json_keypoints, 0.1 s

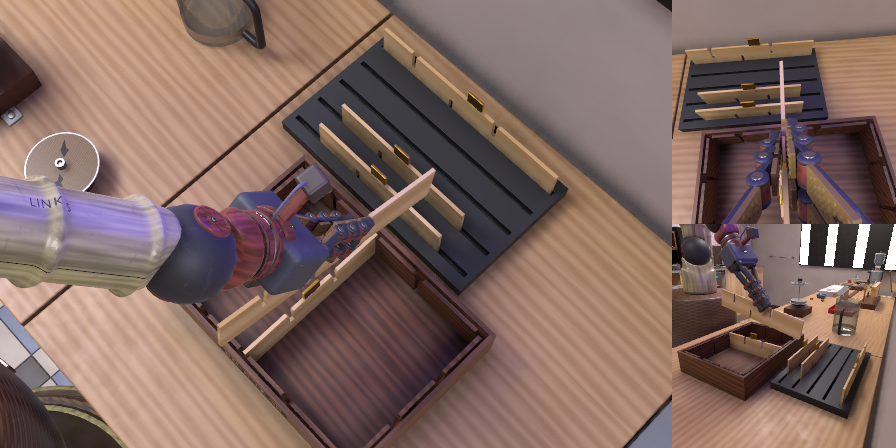R 502 -360 193, 58 -20 -79, -32 -95 0, 4. Base. Camera 180 -572 1148, 31 22 -92, 52 -86 -3
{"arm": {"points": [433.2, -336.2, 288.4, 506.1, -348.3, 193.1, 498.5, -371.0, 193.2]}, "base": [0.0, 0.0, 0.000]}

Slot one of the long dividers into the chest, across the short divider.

{"arm": {"points": [422.5, -320.9, 286.4, 489.2, -353.0, 191.5, 478.5, -369.9, 191.8]}}
